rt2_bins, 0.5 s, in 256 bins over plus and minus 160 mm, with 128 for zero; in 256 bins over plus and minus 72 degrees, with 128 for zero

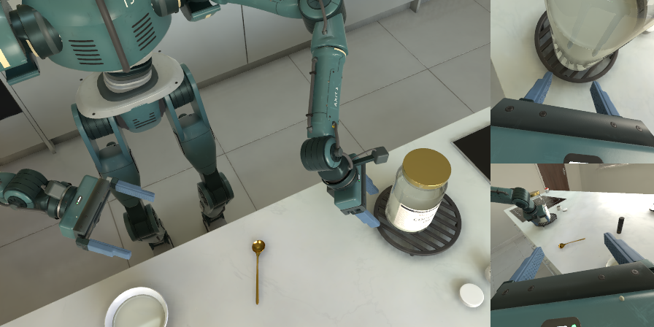R 509 -97 183, 60 75 -26, 78 -62 0, 110. L 614 359 46, 30 47 -83, 84 -54 -1, 70. Camera 991 -32 920, -56 18 -81, 42 90 -8

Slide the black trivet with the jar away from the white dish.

0 128 128 128 128 128 128 1 113 104 188 128 128 128 93
